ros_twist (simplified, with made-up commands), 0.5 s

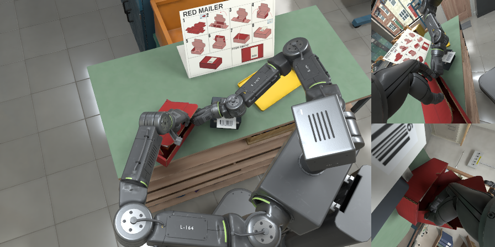R 494 -92 98, 90 -3 -43, -1 100 -9, 0, tips 13 21 104, 16 31 101, 4 31 101, -11 38 102, -23 51 91. L 441 26 220, -9 0 -100, -2 100 0, 40, tips 13 -13 104, 17 -66 105, 4 -65 105, -11 -66 102, -23 -68 92. Base. Camera 165 423 1246, 24 -37 -90, -81 -58 2

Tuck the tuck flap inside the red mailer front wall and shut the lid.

right_twist: {linear: {x: 0.002, y: -0.020, z: 0.000}, angular: {x: 0.00, y: 0.00, z: 0.00}}
right_gripper: {position: 0.001}
right_thumb: {thumb_x: -0.002, thumb_y: -0.051, thumb_z: 0.018}
right_index: {index_x: 0.004, index_y: 0.029, index_z: 0.019}
right_middle: {middle_x: -0.002, middle_y: 0.012, middle_z: 0.006}
right_ring: {ring_x: 0.000, ring_y: 0.004, ring_z: 0.000}
right_little: {little_x: -0.001, little_y: 0.006, little_z: 0.000}
left_twist: {linear: {x: -0.038, y: -0.012, z: -0.029}, angular: {x: 0.00, y: 0.00, z: 0.15}}
left_gripper: {position: 0.040}
left_thumb: {thumb_x: 0.000, thumb_y: 0.000, thumb_z: 0.000}
left_index: {index_x: 0.000, index_y: 0.000, index_z: 0.000}
left_middle: {middle_x: 0.000, middle_y: 0.000, middle_z: 0.000}
left_ring: {ring_x: 0.000, ring_y: 0.000, ring_z: 0.000}
left_little: {little_x: 0.000, little_y: 0.000, little_z: 0.000}
cmd_vel: {linear: {x: 0.000, y: 0.000}, angular: {z: 0.000}}
